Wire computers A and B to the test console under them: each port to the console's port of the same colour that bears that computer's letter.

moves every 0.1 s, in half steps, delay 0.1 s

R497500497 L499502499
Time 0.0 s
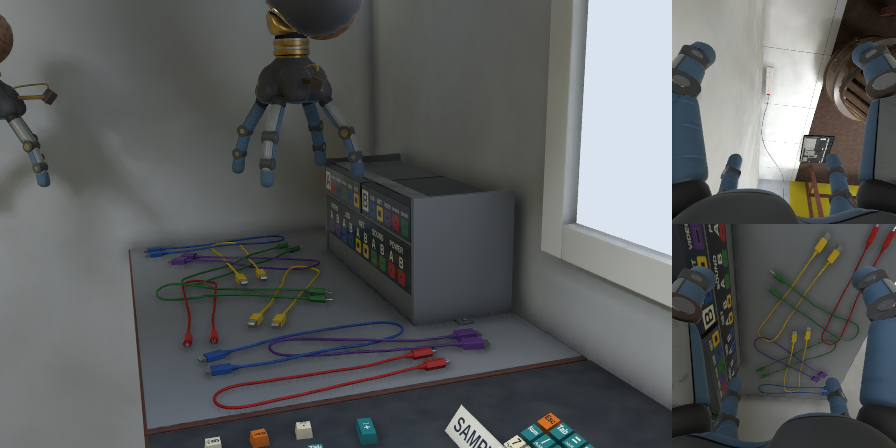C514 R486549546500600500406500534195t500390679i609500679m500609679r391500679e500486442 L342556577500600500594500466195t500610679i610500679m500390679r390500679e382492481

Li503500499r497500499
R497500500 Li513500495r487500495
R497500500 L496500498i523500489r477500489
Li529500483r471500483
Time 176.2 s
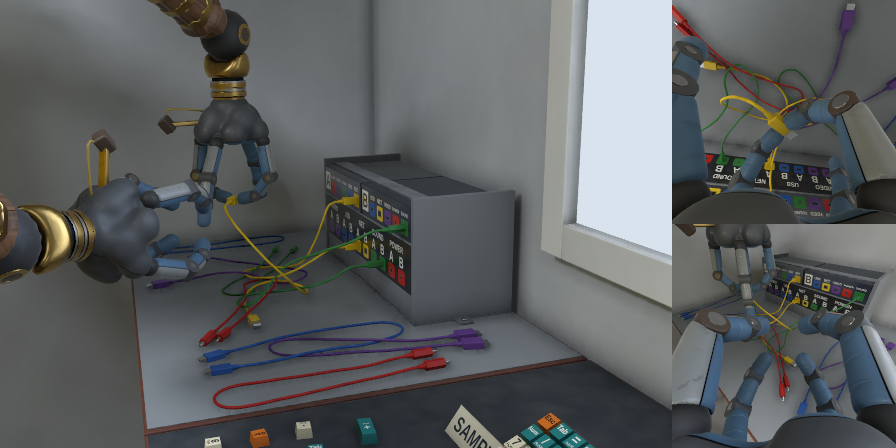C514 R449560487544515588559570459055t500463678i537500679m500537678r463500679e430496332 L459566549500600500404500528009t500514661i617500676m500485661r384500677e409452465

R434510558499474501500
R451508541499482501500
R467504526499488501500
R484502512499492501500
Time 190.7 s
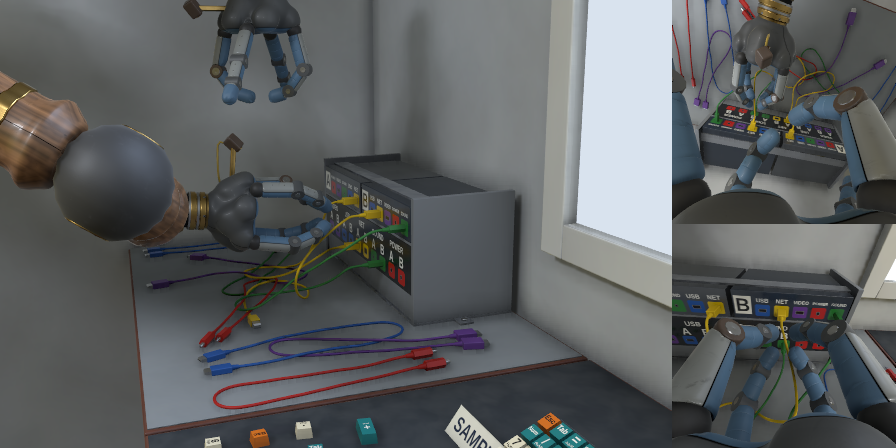C514 R493567529595512529514565425025t500478679i522500679m500522679r477500679e453533410 L474522538500600500402500520022t500521663i646500658m500479662r354500657e402444459

R423484413504492499500t500487500i514500500m500514500r487500500
R447484393504488499500t500488500i512500500m500512500r488500500
R467484379504484499500i508500500r492500500
R479486374506482500500
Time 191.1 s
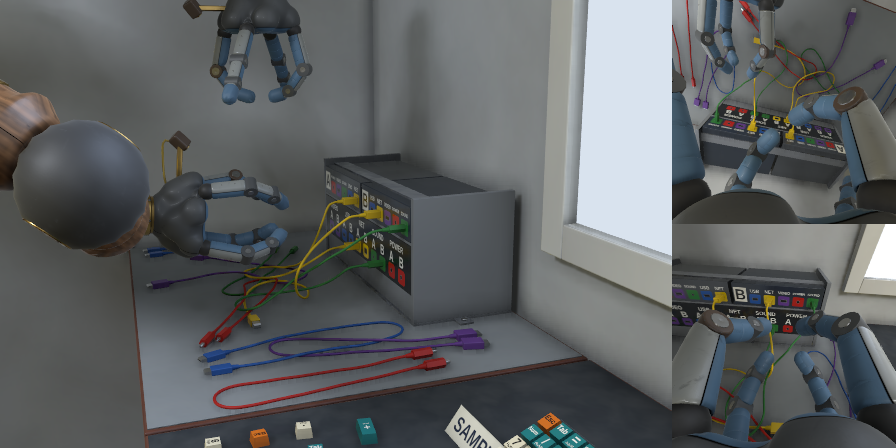C514 R478563510592512537520567429051t500464679i535500679m500535679r465500679e452531393 L474522538500600500402500520022t500521663i646500658m500479662r354500657e402444460

R484486374506482500500 L497502497
R496484374504484499500 L495514489500496500500
R507484374504488499500 L491528476500490500500
R522486376504490499500 L484548457501484499500
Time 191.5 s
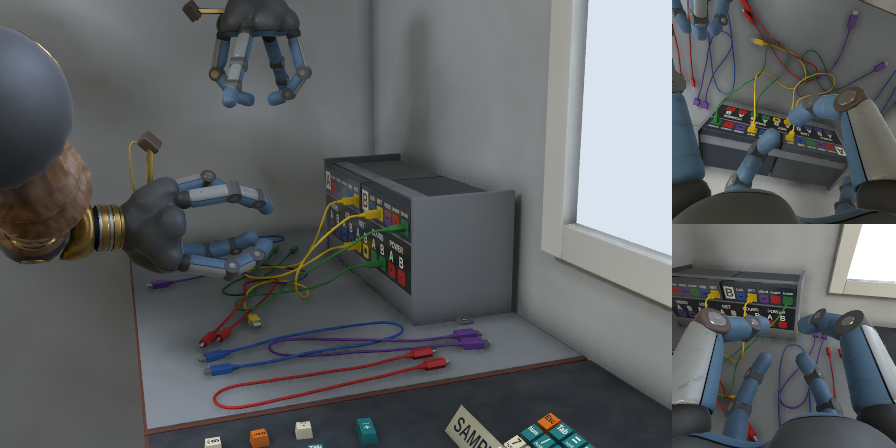C514 R475560484587510549529569434055t500463679i537500679m500537679r463500679e449513362 L474524536500600500402500518022t500521663i646500658m500479662r354500657e402445459

R538486378503492500500 L480566442501478499500e485534470
R551486382 L476582429500472500500e480540464
R560486392500498500500e459416440 L473594423500470500500e477546464
R560488407e439456431 L478604427500472500500e479556467
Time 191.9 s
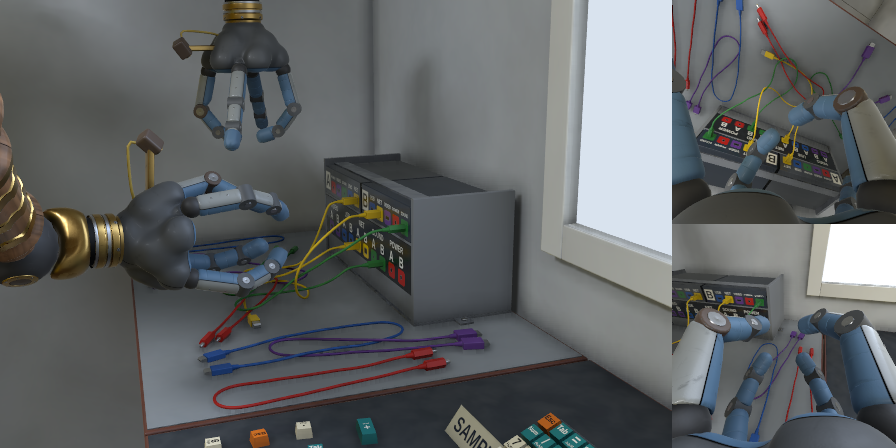C514 R484556459584509553532571437055t500462679i537500679m500537679r463500679e439490340 L469539523500600500400500499022t500521663i646500658m500479662r354500657e396452450

R553490422e420498428 L486610439500474500500e486558477
R539494440e428520445 L499618462500482500500e511564500
R525496460e451522466 L513622485e528566515
R513500479e480514488 L520614500500498500500e536564526
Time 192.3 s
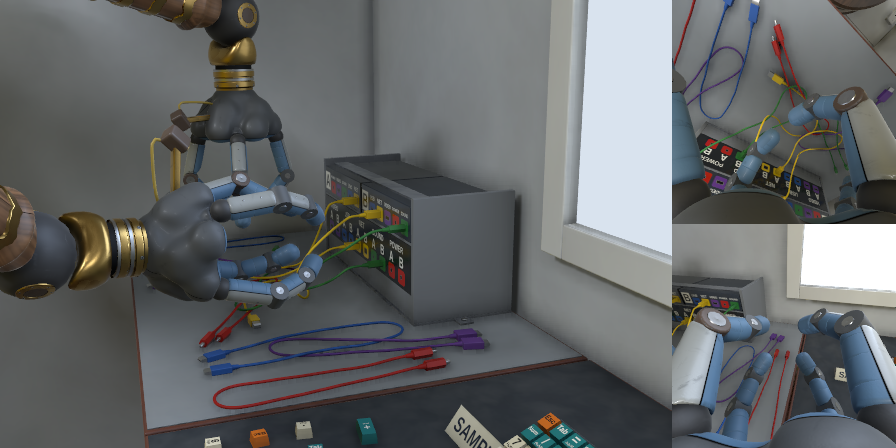C514 R494554444584509553532570437055t500463679i537500679m500537679r463500679e422486324 L468564513499600500401499483022t500521663i646500658m500479662r354500657e392466443

Re504506504 L520598506e533556529
L515572505e525542523
L510548502e518528519
L504522499e515512513
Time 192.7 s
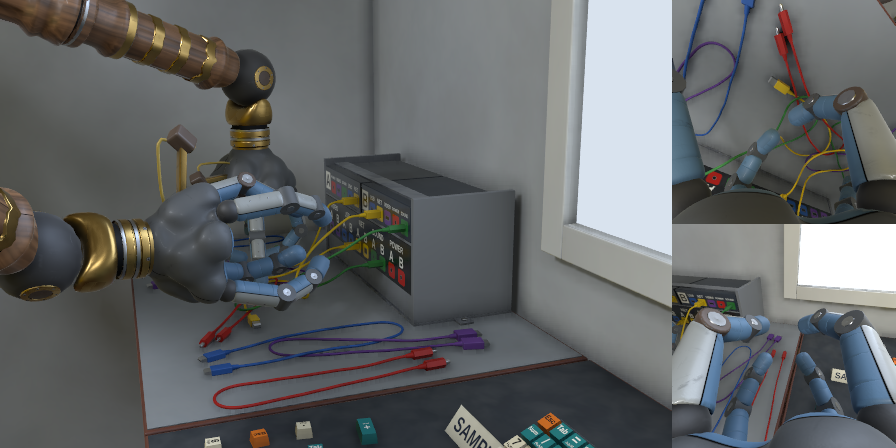C514 R495554443584509553532570437055t500463679i537500679m500537679r463500679e417487321 L472583514499600500402499482022t500521663i646500658m500479662r354500657e397479447

hold
hold
hold
hold
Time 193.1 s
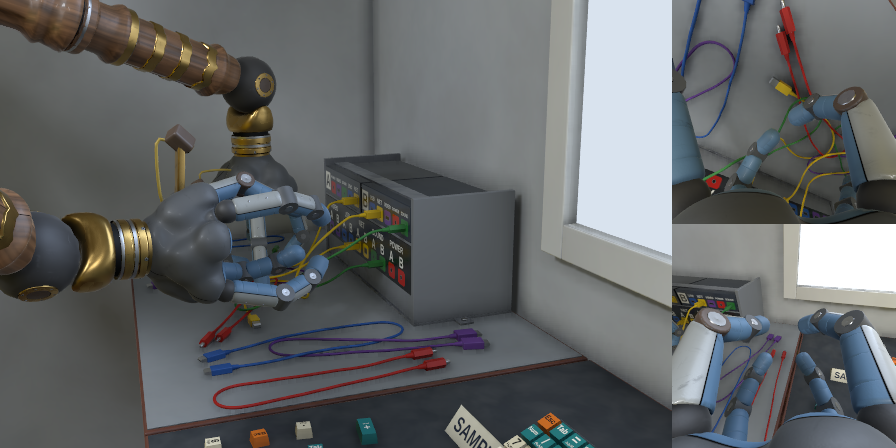C514 R495554442584509553532570437055t500463679i537500679m500537679r463500679e417487321 L472584514500600500402500483022t500521663i646500658m500479662r354500657e397480448

hold
hold
L500502500
hold
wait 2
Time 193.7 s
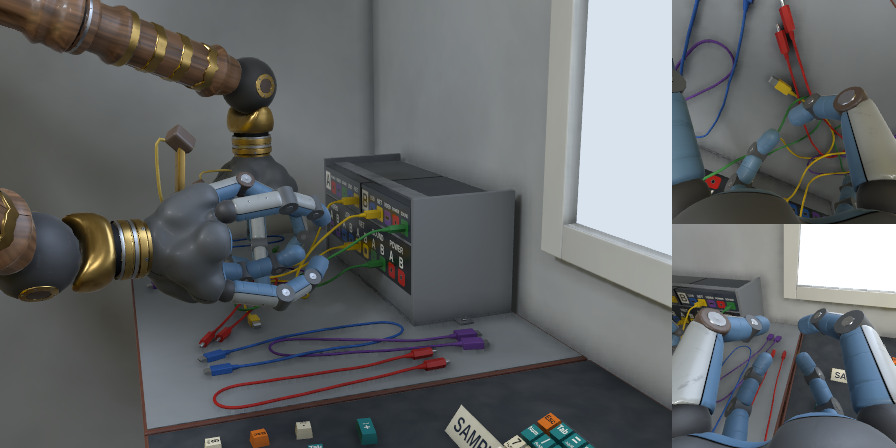C514 R495554442584509553532570437055t500463679i537500679m500537679r463500679e417487321 L472585514500600500402500483022t500521663i646500658m500479662r354500657e397481448

L497516491500496500500
L496534487500490500500
L495554480501486499500
L495564477501482499500e504528507
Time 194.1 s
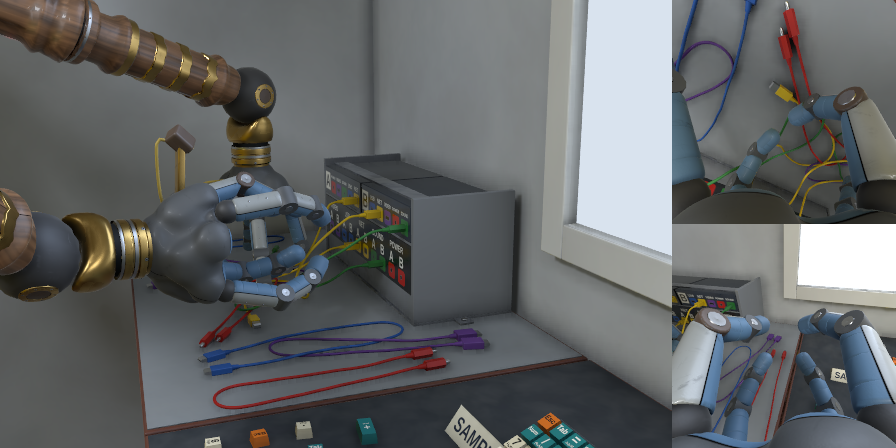C514 R495554442584509553532570437055t500463679i537500679m500537679r463500679e417487321 L472590513499600500403499478022t500521663i646500658m500479662r354500657e397483448

L493562479499482499500e507524510
L495550486499486499500
L496538490500492500500
L499524493
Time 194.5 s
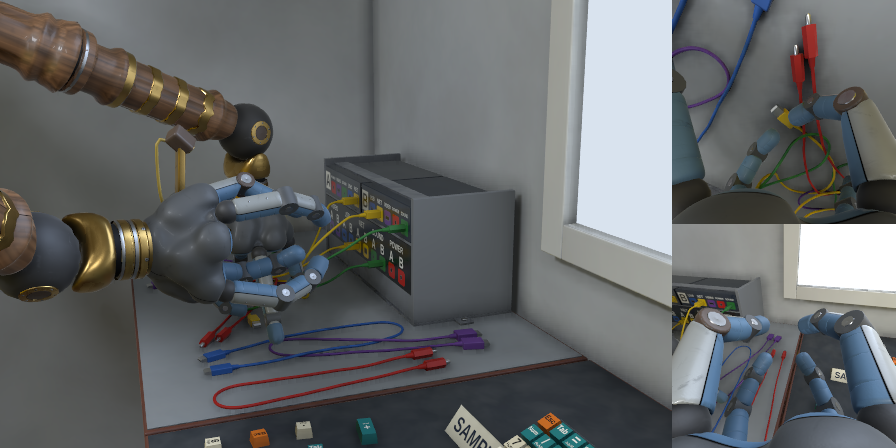C514 R495554443584509553532570437055t500463679i537500679m500537679r463500679e417487321 L471602509500600500406500466022t500521663i646500658m500479662r354500657e396489448

L499520496
L500518497t500497500m500502501
L500514497t500495500m500504501
L499510499t500495500m500505500
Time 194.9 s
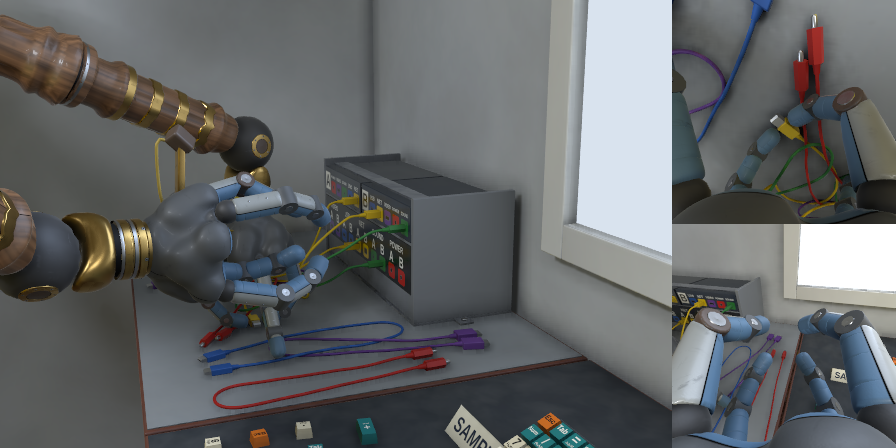C514 R495554442584509553532570437055t500463679i537500679m500537679r463500679e417487321 L471606509500600500406500466021t500520663i646500658m500479663r354500657e396493448

L499506499t500495500m500506500
L499506499t500495500m500505500
L499508499t500497498m500504497r501500501
Lt500490493i497500503m500514490r504500504
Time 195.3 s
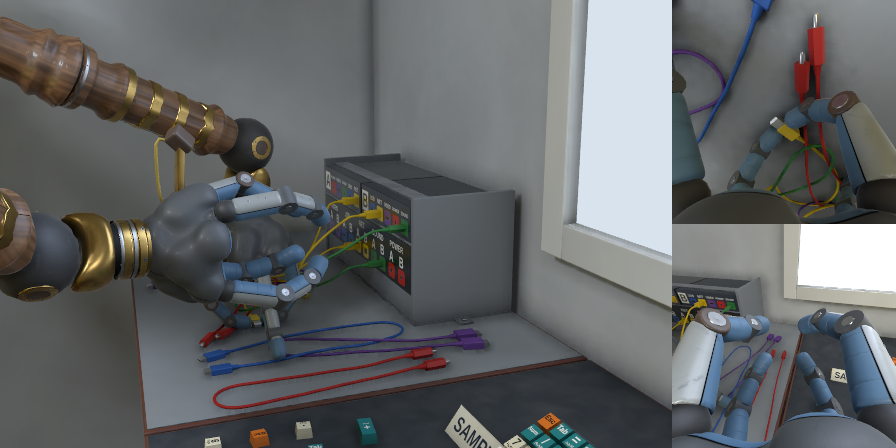C514 R495554442584509553532570437055t500463679i537500679m500537679r463500679e417487321 L471606509500600500406500466011t500515664i646500658m500484664r354500657e396493449

Lt500485488i493500506m500523482r507500506
L499504499t500484487i491500508m500525480r509500507
L499494499r510500508
L499484499i490500508r508500506
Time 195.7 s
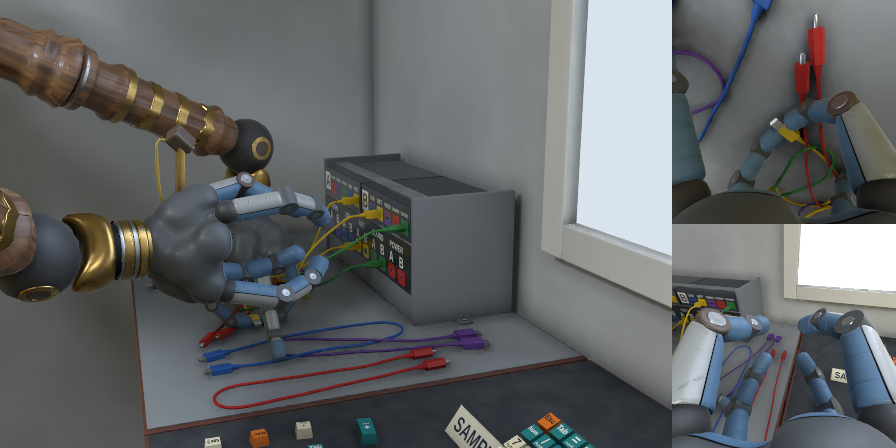C514 R495554442584509553532570437055t500463679i537500679m500537679r463500679e417487321 L471606509500600500406500466008t500513662i643500660m500486662r362500664e396493449

L499478496i489500508r506500504e506482503
L500476492500498500500e508474503
L506474477501494499500i497500502r504500503
L511470465500488500500r506500503
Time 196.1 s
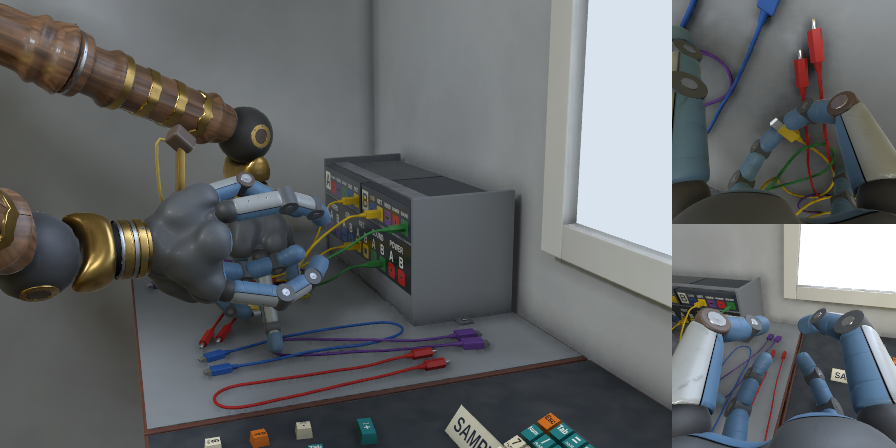C514 R495554443584509553532570437055t500463679i537500679m500537679r463500679e417487321 L471602508500600500406500465008t500513662i627500673m500486662r370500670e396490448

L518458452500476500500
L518448452501464501500r502500501
L506444472501452501500r505500502e499460496
L497440500500440500500e503456500
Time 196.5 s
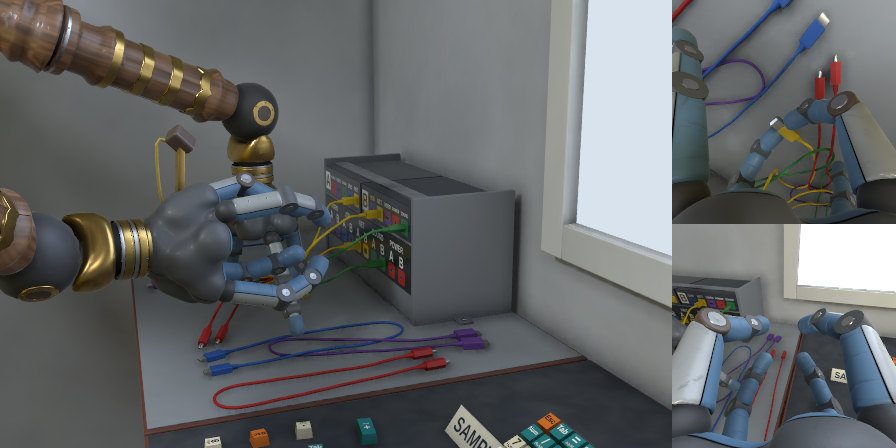C514 R495554442584509553532570437055t500463679i537500679m500537679r463500679e417487321 L474592499500600500416500446008t500513662i626500673m500486662r375500673e393485445

L491440517500436500500e506458503
L488442520500436500500r505500502e506462503
Re515500510 L488442520500436500500e507460507
R497500497 L488442520500436500500e507458507
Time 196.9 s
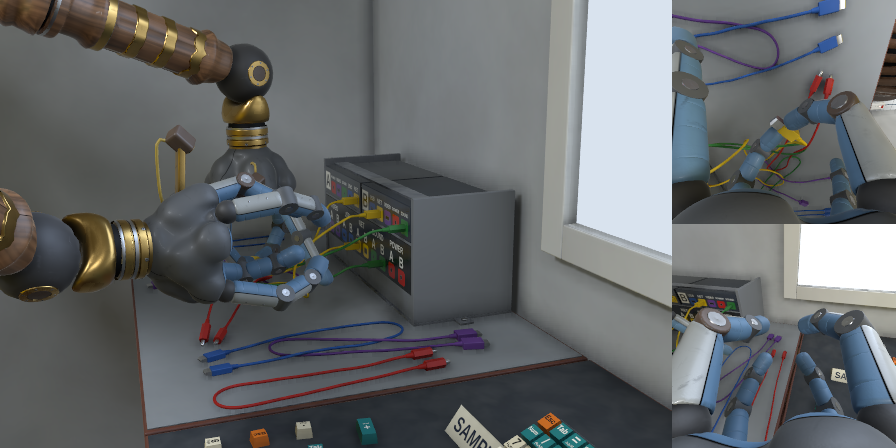C514 R495554443584509553532570437055t500463679i537500679m500537679r463500679e417487321 L473578503500600500452500413008t500513662i626500673m500486662r382500676e392476443

R487502507500496500500e497520500 L485446522501436501500e511466509
R476504521500490500500e485534495 L484450527501436501500e511470512
R455506537500484500500e498526504 L481458535501436501500e511474514
R439510552499478501500 L476468545500436500500e521484519
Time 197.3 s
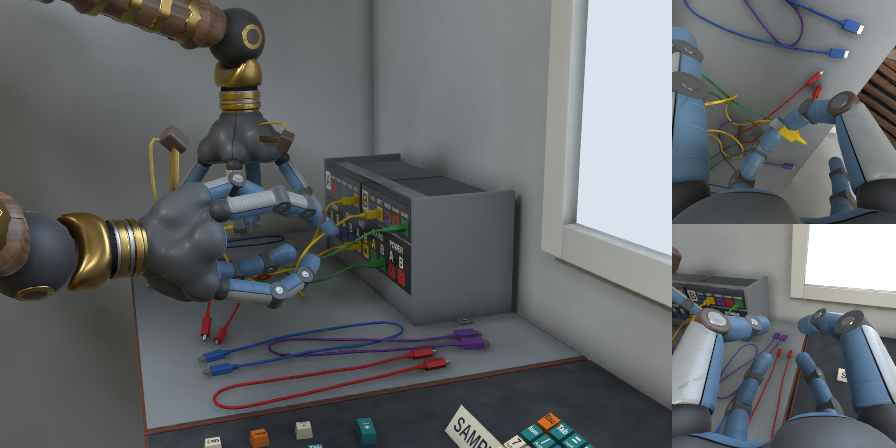C514 R491554446582509557535570438055t500463679i537500679m500537679r463500679e414491320 L470567508500600500499500400008t500513662i626500673m501486662r384500677e391468443

R426512568497474503500 L472476555500436500500e524486522
R418512576497470503500 L469482560501436501500e526488525
R411512580499468501500 L466488563501436501500e530492529
R411512580499466501500 L467486564500436500500e533490532
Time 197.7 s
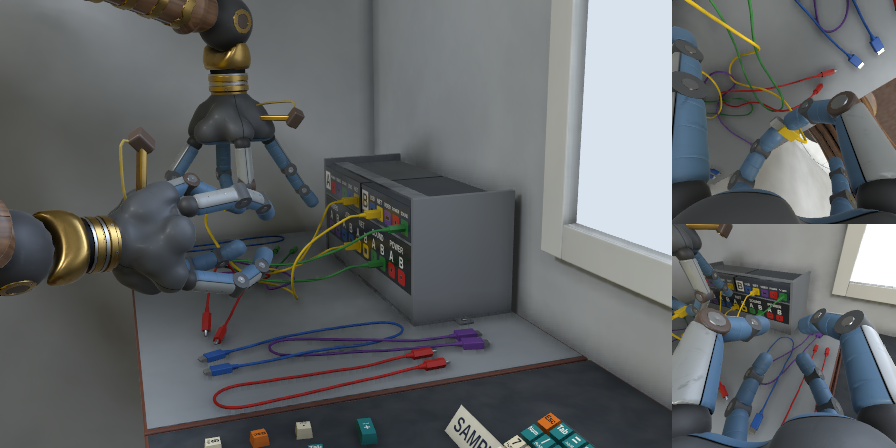C514 R474556463569512572546570445055t500463679i537500679m500537679r463500679e418493322 L464562521500600500546500411008t500513662i626500673m500486662r384500677e393465445

R411514580497466503500 L465488564500438500500e533492532
R413514580497466503500 L466488566501438501500e536496535
R412512582497468503500 L466488566501436501500e540494542
R415512579497468503500 L470492564501438501500
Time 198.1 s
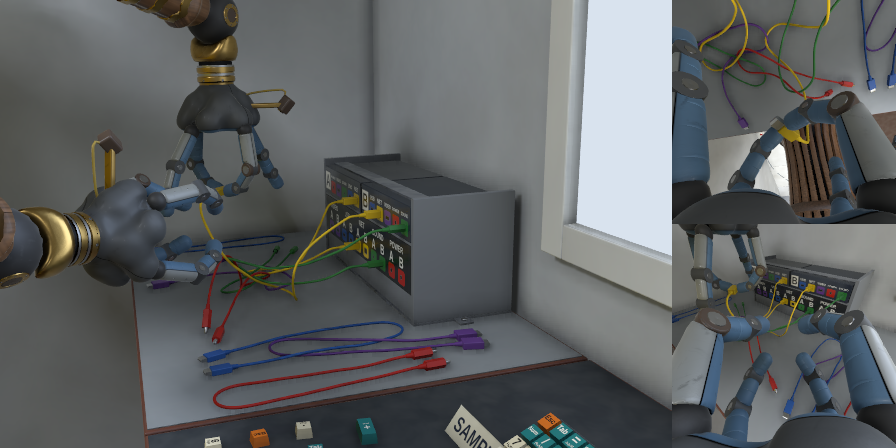C514 R454559482549514586557569456055t500463679i537500679m500537679r463500679e427495329 L456559536500600500583500444008t500513662i626500673m500486662r384500677e398463449

R424510570497470503500 L495514555501454501500
R434510558497474503500 L519534543501470501500
R451508541499482501500 L528538526500486500500
R468506528500488503500 L525530512
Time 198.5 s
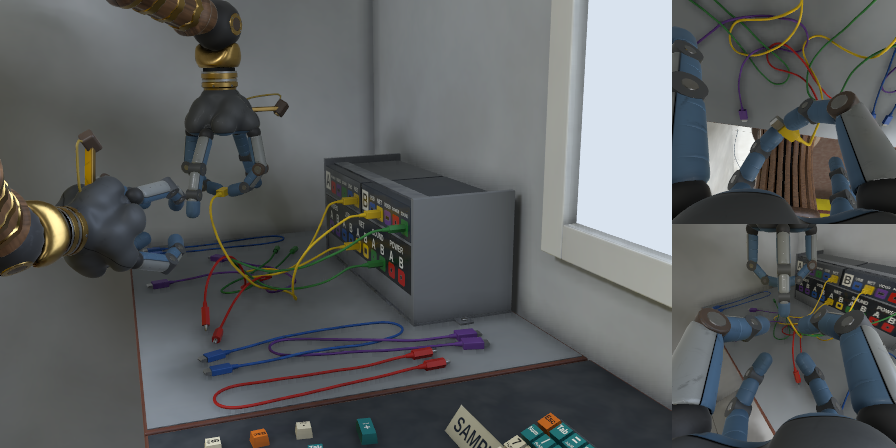C514 R439561496533517593563570465055t500462679i537500679m500537679r463500679e438498340 L456562547499600500596501471008t500513662i626500673m500486662r384500677e405466457

R483502511 L513516502
R494500500500496500500
hold
hold
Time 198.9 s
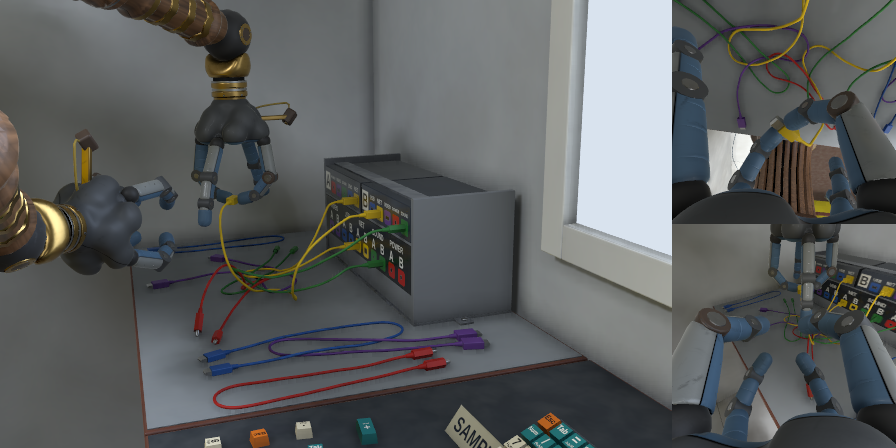C514 R435561500527517595564570469055t500463679i537500679m500537679r463500679e440499344 L459566549500600500596500472008t500513662i626500673m500486662r384500677e408469459

hold
hold
R502502496
R502504496
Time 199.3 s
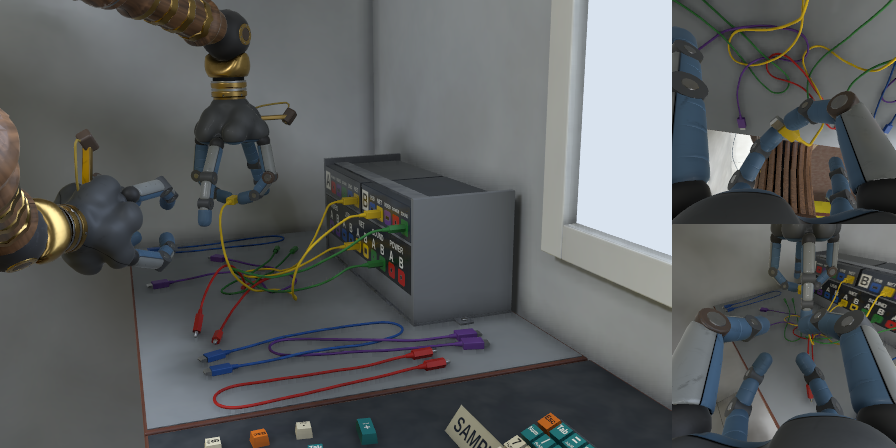C514 R435561501527517595564570469055t500462679i537500679m500537679r463500679e441499344 L459566549500600500596500472008t500513662i627500673m500486662r384500677e408469459

hold
hold
hold
R513494499 Lt500487490m500520485r501500501
R527486502 Lt500489492m500517488
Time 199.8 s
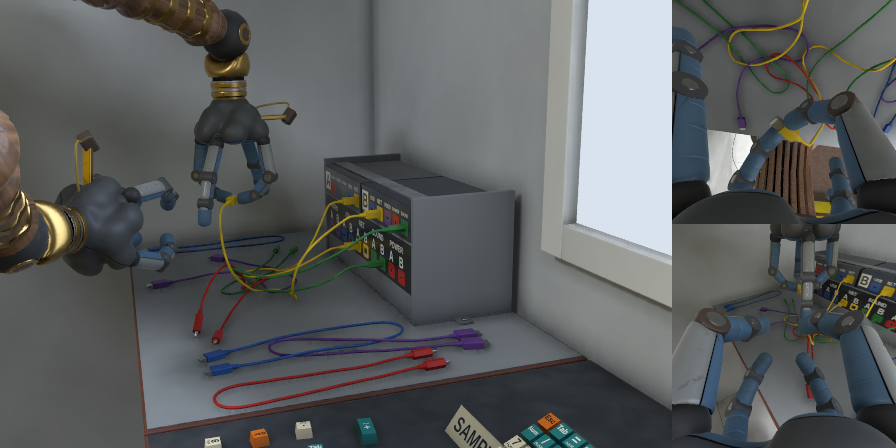C514 R435562500527517595564570469055t500463679i537500679m500537679r463500679e441499344 L459566549500600500596500472008t500513662i627500673m500486662r384500677e408469459

R542478507 Lt500490493m500515489
R553472518 Lt500491494m500514490
R553478546 Lm500513491
R545488579 Lt500492494m500512491
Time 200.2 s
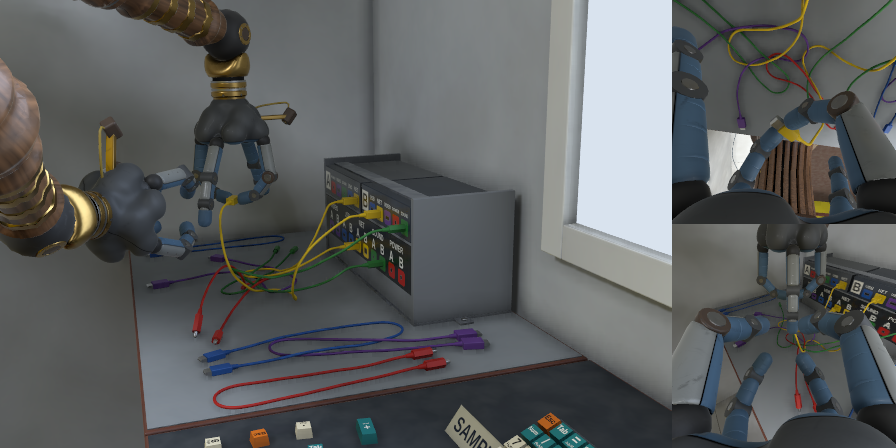C514 R444557503526517595564570469055t500463679i537500679m500537679r463500679e443494345 L459566549500600500596500472009t500514663i627500673m500485662r385500677e408469459

R541496613 Lm500512492
R537500628t500503500i497500500m500498500r503500500 Lm500511492
R526506605t500505500i495500500m500495500r505500500 Lt500493495
R514512567t500505500i495500500r505500500
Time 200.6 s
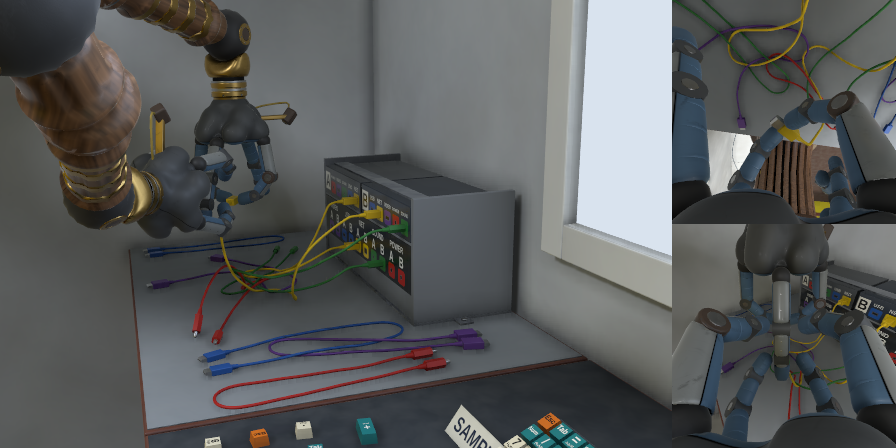C514 R454555526526517595564570470054t500463679i537500679m500537679r464500679e457495367 L459566549500600500596500472009t500514663i627500673m500485663r385500678e408469459

R508520537t500505500i495500500m500495500r505500500 Lm500511493
R505530523t500505500i495500500m500495500r505500500
R505532514t500505500i495500500m500495500r505500500
R504528513t500505500i495500500m500495500r505500500
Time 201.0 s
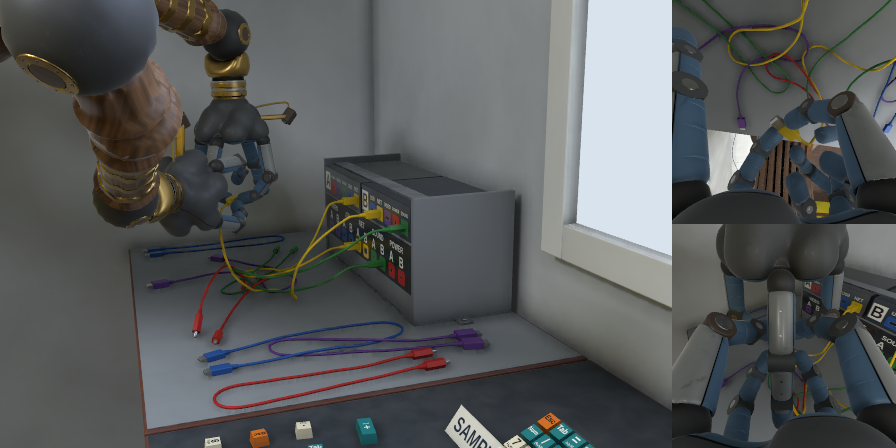C514 R456559537526517595564570469041t500470679i531500679m500531679r470500679e461499379 L459565549500600500596500472009t500514663i627500673m500485663r385500678e407469459

R503520509t500505500i495500500m500495500r505500500
R500512506t500505500i494500500m500495500r505500500
R500504503t500505500i494500500m500495500r506500500
Rt500505500i494500500m500495500r506500500 L499498496
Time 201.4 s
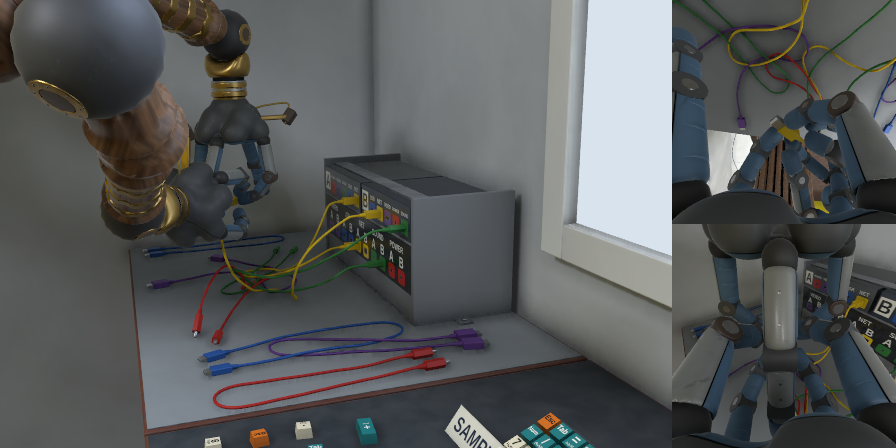C514 R457563540527517595564570469029t500476679i525500679m500525679r475500679e461503382 L459566549500600500596500472009t500514663i627500673m500485663r385500678e408469459

R500498497t500505500i494500500m500495500r506500500
Rt500505500i494500500m500494500r506500500 L499498499
R500498497t500505500i494500500m500494500r506500500 L499498499
R500498500t500505500i493500499m500494499r506500499 L500496497
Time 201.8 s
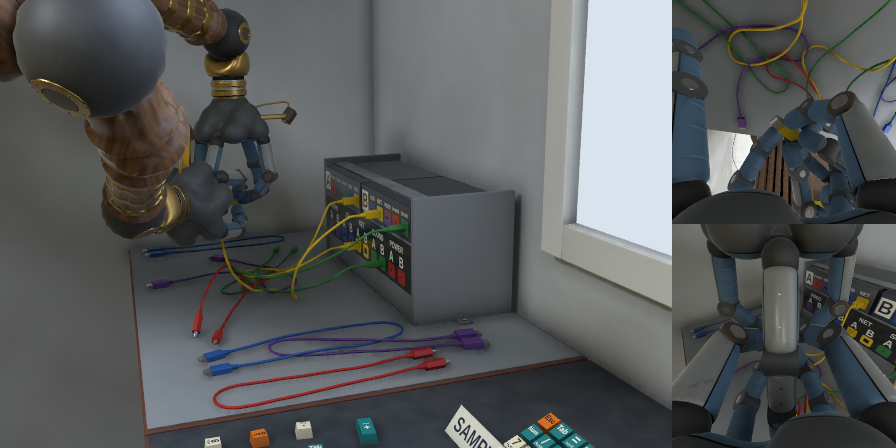C514 R457563541527517595564570469017t500483679i518500680m500519679r482500680e461502382 L459565549500600500596500472009t500514663i627500673m500485663r385500678e408469459

Rt500500499i493500499m500494499r502500499
R501498501i498500499m500494500 L497498497t500495496i502500499m500508494
R501498501m500495500 Lt500498499i501500500m499503498
R500498503i500500499m500494500 L499498496t500501500m499500500
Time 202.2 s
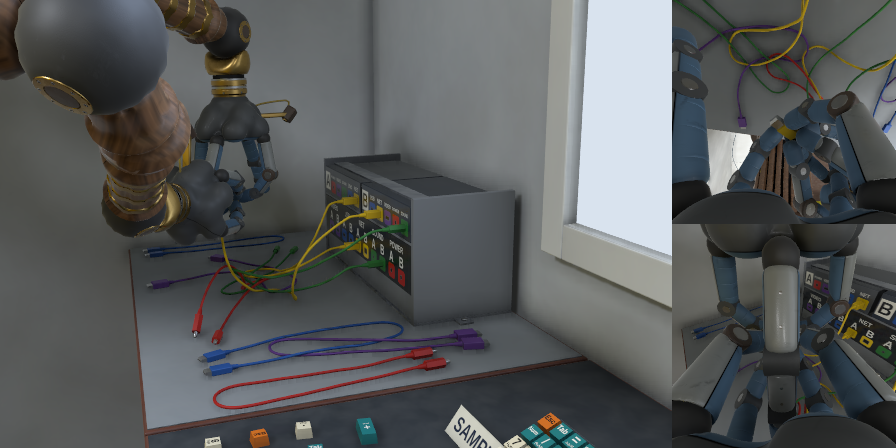C514 R457562541527517595564570469009t500484679i513500680m500513679r483500680e461502383 L459565549500600500596500472010t500514663i627500672m501485663r385500678e408469459

Rt500501500i496500498m500497498r505500498 L500498494t500501500i499500501m499499500e514496517
R500498500t500504498i490500495m500491494r510500495 L499498496t500502500m499499500e514496517
Rt500508496i484501492m500486491r516500492 L499498496t500503499m499498499e514498517
Rt500509496i484501491m500485491r516501491 L499496499t500505500i504500497m500496499r494500497e515498519
